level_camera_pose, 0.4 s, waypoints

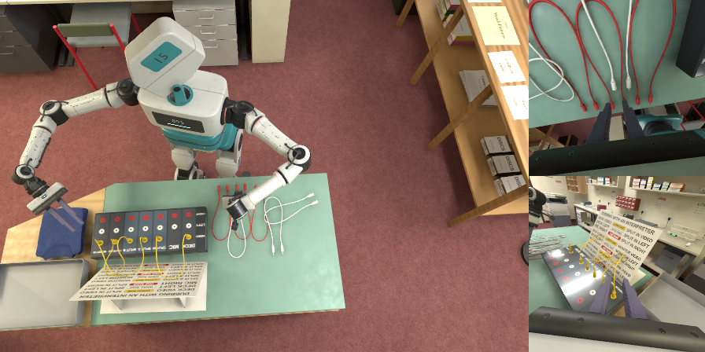R -680 1308 313, 63 48 -61, -69 0 -72, 26. L -71 1440 482, 0 87 50, -100 0 0, 26. Base. Camera 1507, 2 93 37, 100 -2 0
R330827328563548439431500428026 L482860370500587550400500500026 B500500500

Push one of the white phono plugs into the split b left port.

L482871376500586550400500500000
